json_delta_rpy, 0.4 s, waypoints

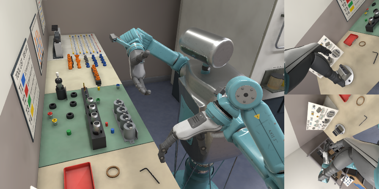R 412 219 1331, -20 93 31, 5 33 -94, 96, tips 15 -12 123, 24 105 124, 6 106 125. L 339 411 1181, 0 0 -100, -100 0 0, 96, tips 15 12 123, 21 -106 124, 4 -106 125. Base. Camera 531 778 1604, -16 -84 -52, -99 17 4

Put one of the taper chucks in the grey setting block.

{"right": {"position": {"x": 131.0, "y": -37.8, "z": 25.1}, "rotation": {"roll": 23.0, "pitch": 68.6, "yaw": -10.8}, "thumb": {"thumb_x": 0.0, "thumb_y": 0.1, "thumb_z": 0.0}, "index": {"index_x": -0.7, "index_y": 0.0, "index_z": 0.0}, "middle": {"middle_x": -0.1, "middle_y": 0.0, "middle_z": 0.0}}, "left": {"position": {"x": -0.1, "y": -0.1, "z": -0.3}}, "base": {"forward": 0.0, "left": -0.2, "turn_left": 0.0}}
